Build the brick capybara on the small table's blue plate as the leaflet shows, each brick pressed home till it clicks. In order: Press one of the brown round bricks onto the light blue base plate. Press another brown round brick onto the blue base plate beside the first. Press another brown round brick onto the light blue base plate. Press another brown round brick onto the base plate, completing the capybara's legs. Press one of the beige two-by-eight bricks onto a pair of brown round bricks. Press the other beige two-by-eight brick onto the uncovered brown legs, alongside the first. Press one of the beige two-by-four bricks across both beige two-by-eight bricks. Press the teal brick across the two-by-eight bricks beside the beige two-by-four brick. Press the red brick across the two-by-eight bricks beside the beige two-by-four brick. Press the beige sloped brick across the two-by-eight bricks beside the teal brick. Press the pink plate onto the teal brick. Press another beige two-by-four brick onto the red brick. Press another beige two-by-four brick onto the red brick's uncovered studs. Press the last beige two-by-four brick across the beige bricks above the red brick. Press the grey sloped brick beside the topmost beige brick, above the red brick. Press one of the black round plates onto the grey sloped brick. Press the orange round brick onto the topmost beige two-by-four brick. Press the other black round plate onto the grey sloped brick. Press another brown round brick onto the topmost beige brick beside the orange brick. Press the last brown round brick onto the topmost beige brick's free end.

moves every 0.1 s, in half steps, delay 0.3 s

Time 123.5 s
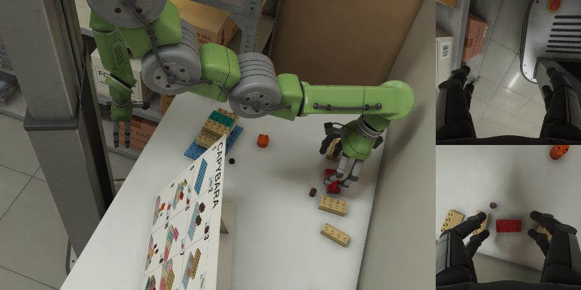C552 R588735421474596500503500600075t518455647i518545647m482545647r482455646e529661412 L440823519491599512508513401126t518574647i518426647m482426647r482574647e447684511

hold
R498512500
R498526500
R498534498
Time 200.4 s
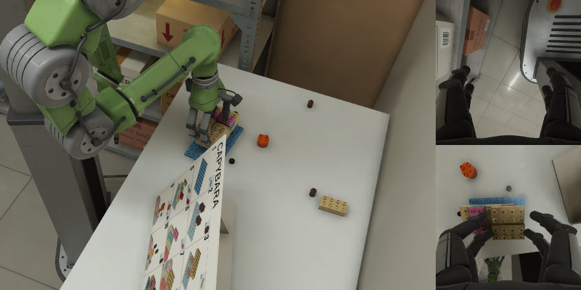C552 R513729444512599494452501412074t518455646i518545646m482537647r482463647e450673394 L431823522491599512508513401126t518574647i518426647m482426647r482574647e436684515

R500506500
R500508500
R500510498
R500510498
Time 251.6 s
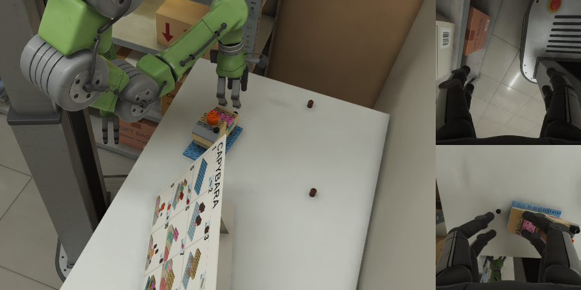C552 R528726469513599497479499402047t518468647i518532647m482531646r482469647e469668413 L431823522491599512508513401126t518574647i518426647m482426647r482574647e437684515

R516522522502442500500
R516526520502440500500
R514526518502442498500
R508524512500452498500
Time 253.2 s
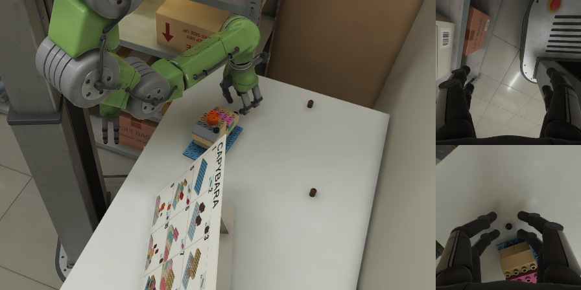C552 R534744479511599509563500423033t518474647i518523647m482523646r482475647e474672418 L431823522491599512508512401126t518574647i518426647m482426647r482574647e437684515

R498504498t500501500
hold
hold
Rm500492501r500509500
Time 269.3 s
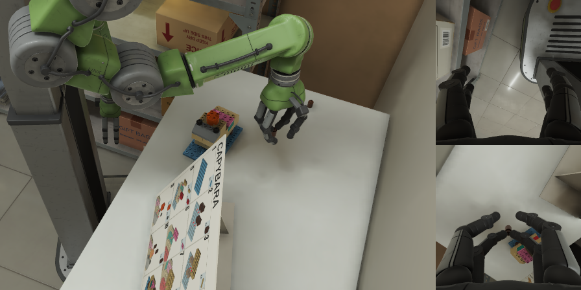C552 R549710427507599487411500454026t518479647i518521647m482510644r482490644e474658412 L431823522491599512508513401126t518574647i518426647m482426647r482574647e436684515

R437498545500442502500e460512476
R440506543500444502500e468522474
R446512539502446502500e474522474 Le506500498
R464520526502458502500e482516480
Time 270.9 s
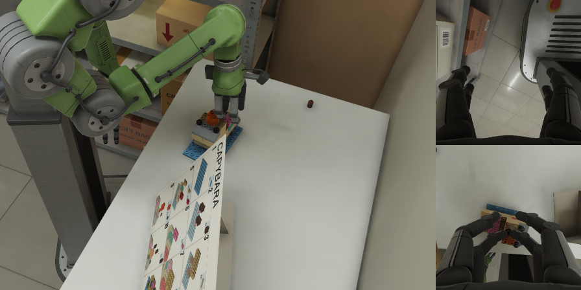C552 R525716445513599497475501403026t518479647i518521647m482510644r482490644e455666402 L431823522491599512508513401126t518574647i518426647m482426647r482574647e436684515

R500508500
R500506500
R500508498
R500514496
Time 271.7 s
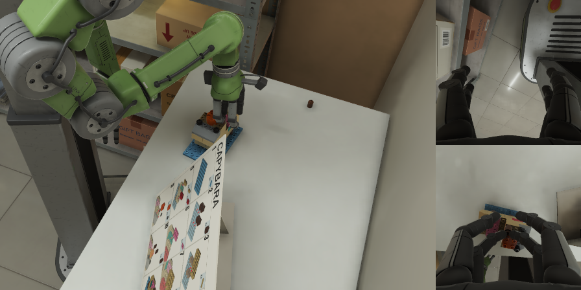C552 R524720445514599497475501403026t518479647i518521647m482509643r482489644e454667401 L431823522491599512508513401126t518574647i518426647m482426647r482574647e436684515

Rr500514494
Rm500489496r500511496
R498504500m500496499r500504499
R500496500m500501500r500499500
R500496500t500498500i500502500
R500496500t500497500i500503500m500503500r500497500
R500496500t500497500i500504500m500504500r500496500
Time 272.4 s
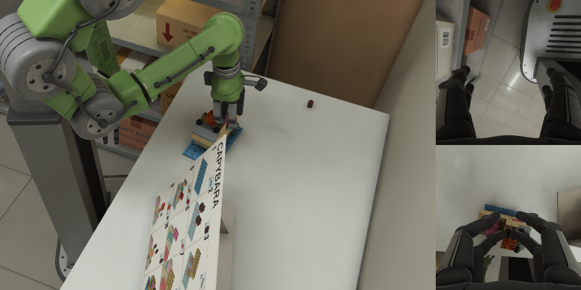C552 R524720445513599498475501403026t518479647i518521647m482510643r482489644e454667401 L431823522491599512508513401126t518574647i518426647m482426647r482574647e436684515

R500492500i500502500m500509502r500492502
R500478500m500510503r500491503
R506462502t500501500m500509503
R528458516500498498500r500495502
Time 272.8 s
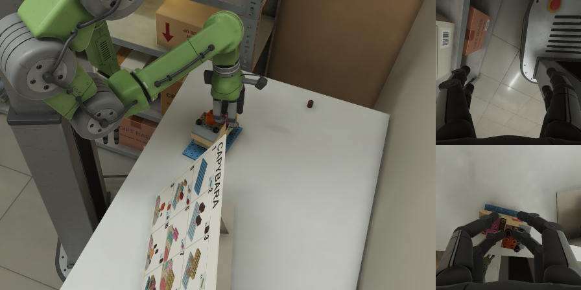C552 R524719445514599497475501403031t518476647i518523647m482512643r482487643e454667401 L431823522491599512508513401126t518574647i518426647m482426647r482574647e436684515

R552464533498496496500
R573488547498496496500r500498500
R585512555500494496500m500501500
R589524555500494496500
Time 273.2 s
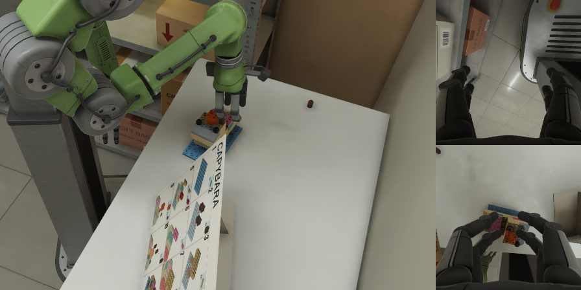C552 R527713447514599498476501403032t518476647i518524647m482522646r482479646e457665403 L431823522491599512508513401126t518574647i518426647m482426647r482574647e436684515

R589528555500494494500
R587530555500494494500
R585530555500494494500
R585530555500494494500
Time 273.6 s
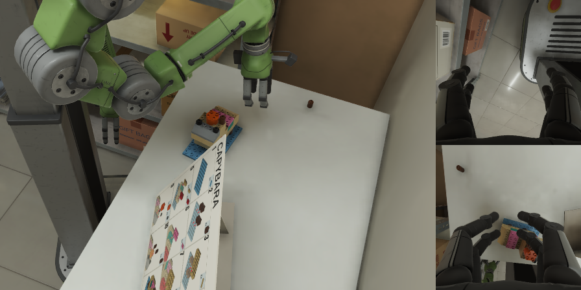C552 R544713458517599497480500402031t518477647i518524647m482523647r482477646e473667415 L431823522491599512508513401126t518574647i518426647m482426647r482574647e436684515

R587532555500494494500
R587532555500494494500
R585532553502494492500
R579536549502494492500
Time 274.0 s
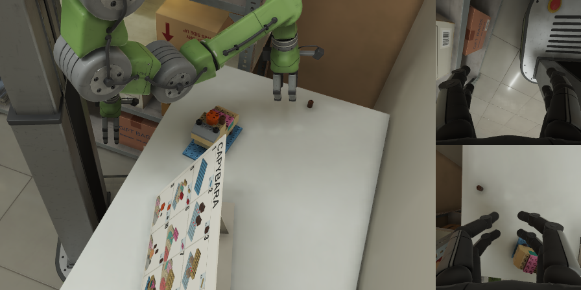C552 R563720470520598496484499401031t518477647i518524647m482523647r482477646e489666427 L431823522491599512508513401126t518574647i518426647m482426647r482574647e436684515

R570540545502496494500
R548538531502496496500
R526532514
R508518504502498496500
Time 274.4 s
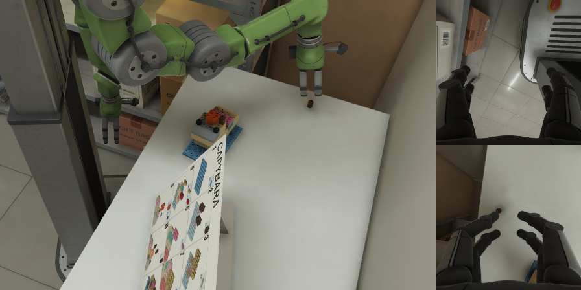C552 R580726481523597496488499401031t518477647i518524647m482523647r482477646e505662439 L431823523491599512507513401126t518574647i518426647m482426647r482574647e436684515

hold
hold
hold
hold
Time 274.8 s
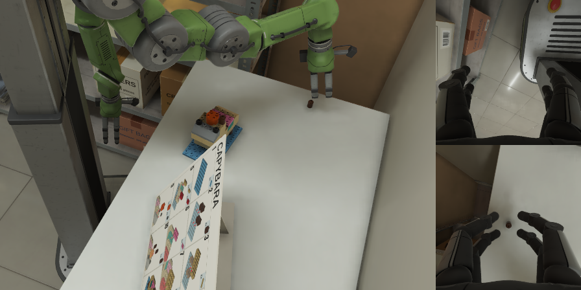C552 R590734487525597497490499400031t518477647i518524647m482523647r482477646e512658444 L431823523491599512507512401126t518574647i518426647m482426647r482574647e436684515

R500500498
hold
R498500496
R498500496
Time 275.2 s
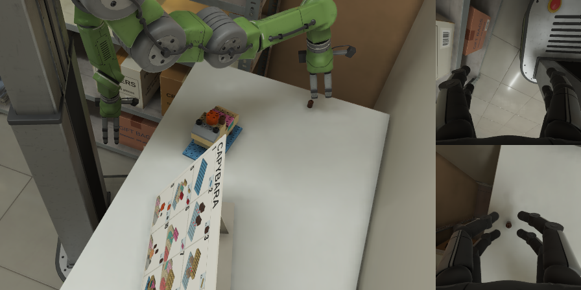C552 R589734487526597497491500400031t518477647i518524647m482523647r482477646e512659443 L431823522491599512507512401126t518574647i518426647m482426647r482574647e436684515

hold
hold
hold
R498512500t500502499i500498499m500498499r500502499
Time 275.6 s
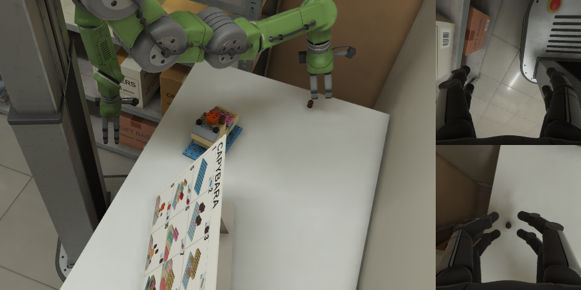C552 R589734486526597497491500400031t518477647i518524647m482523647r482477646e512659443 L431823523491599512507512401126t518574647i518426647m482426647r482574647e436684515

R498526500t500506498i500492498m500492498r500507498
R498536498t500502500i500498500m500498500r500501500
R500536498t500505499i500493499m500493499r500506499
R498534498t500498501i500502501m500502501r500498501
R498524498
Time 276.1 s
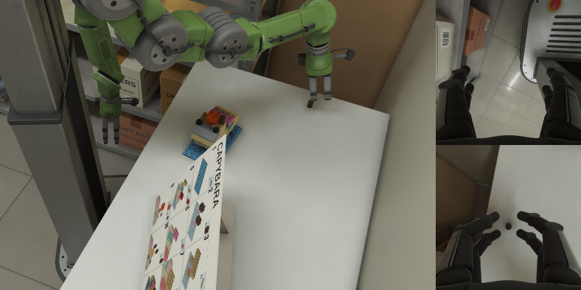C552 R589737486526597497490500400027t518479646i518522646m482521646r482479646e513659444 L431823523491599512507512401126t518574647i518426647m482426647r482574647e436684515

R498512498
R498504498
hold
hold
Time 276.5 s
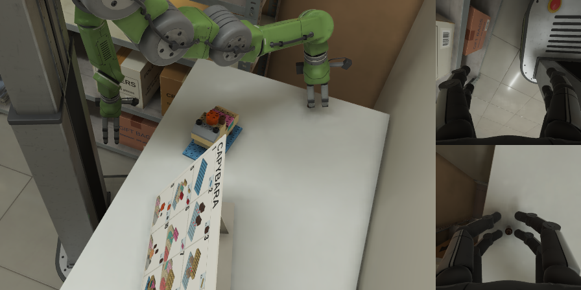C552 R590745486526597497490500400024t518480646i518520646m482519646r482480646e514659445 L431823523491599512507512401126t518574647i518426647m482426647r482574647e436684515

hold
hold
R498496498
hold
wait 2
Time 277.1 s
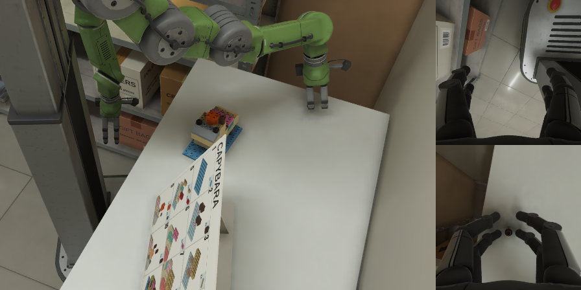C552 R589746486526597497491500400026t518479647i518521646m482521646r482479646e515659445 L431823523491599512507512401126t518574647i518426647m482426647r482574647e436684515

Rm500488497r500512498
Rm500485494r500515494
Rm500485494r500515494
Rm500486493r500515493
Rm500486493r500514493
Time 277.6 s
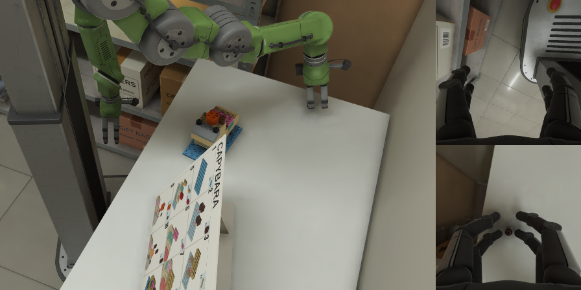C552 R589745486526597497491500400026t518479647i518521646m482516645r482484646e514659445 L431823523491599512507512401126t518574647i518426647m482426647r482574647e436684515

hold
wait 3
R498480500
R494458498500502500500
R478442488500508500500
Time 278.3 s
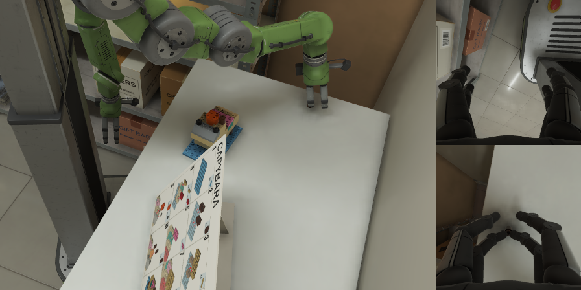C552 R589745486526597497491500400026t518479647i518521646m482510643r482489643e514659445 L431823523491599512507512401126t518574647i518426647m482426647r482574647e436684515

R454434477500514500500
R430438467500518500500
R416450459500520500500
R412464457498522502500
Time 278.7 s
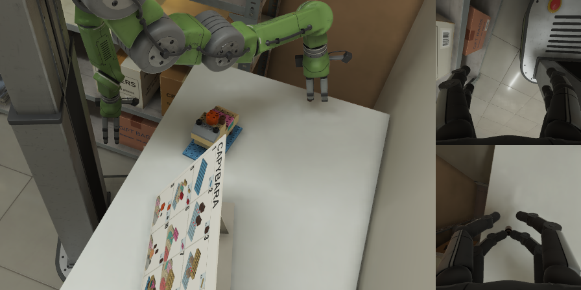C552 R586736485526597497486500401026t518479647i518521646m482506641r482494641e511661443 L431823523491599512507512401126t518574647i518426647m482426647r482574647e436684515

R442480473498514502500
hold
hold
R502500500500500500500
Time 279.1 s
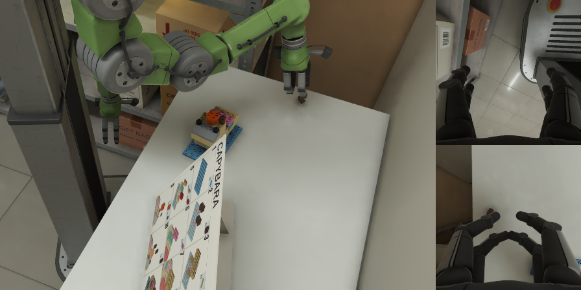C552 R569726477525596493472500404026t518479647i518521646m482505641r482494641e495667433 L431823522491599512508512401126t518574647i518426647m482426647r482574647e436684515

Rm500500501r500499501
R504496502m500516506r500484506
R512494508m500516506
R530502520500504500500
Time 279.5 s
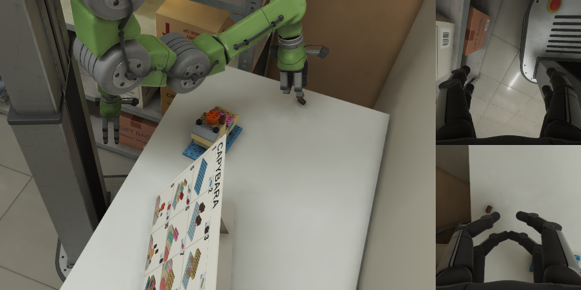C552 R569726477525596493472500404026t518479647i518521646m482505641r482494641e493667432 L431823523491599512508512401126t518574647i518426647m482426647r482574647e436684515

R548514533500506500500
R554526539500508500500r500499500
R550532537500508500500
R536532526502506500500
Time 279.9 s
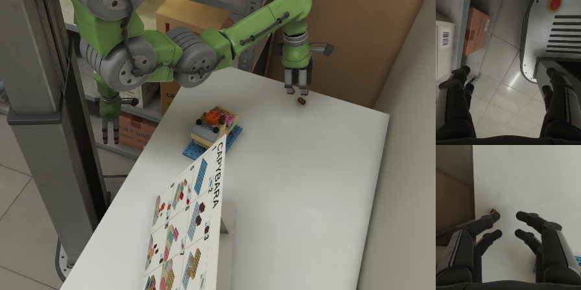C552 R574726480525596492470500405026t518479647i518521646m482520647r482479646e497666435 L431823522491599512508513401126t518574647i518426647m482426647r482574647e436684515

R518526512502504500500
R504516502
hold
R498500498
